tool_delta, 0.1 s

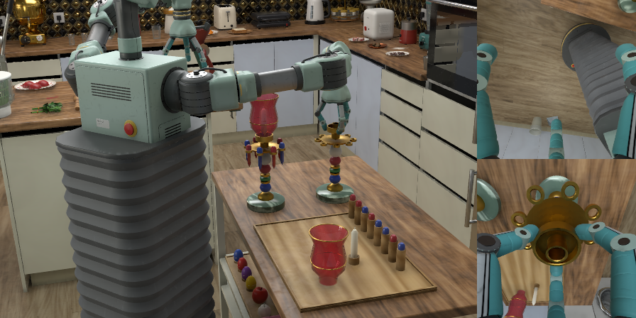R 297 634 2006, 0 100 -1, 95 0 -31, 51, tips 0 -32 146, 29 17 145, -30 17 146. L -201 435 2174, 0 100 0, 83 0 -55, 142, tips 0 82 147, 71 -41 147, -71 -41 147. Base. Camera 883, -1 34 94, 100 4 0

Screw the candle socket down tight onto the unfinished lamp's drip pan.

R500500501500499534485t500524491i469484484m532482483 L500500500500500500500 B500500500
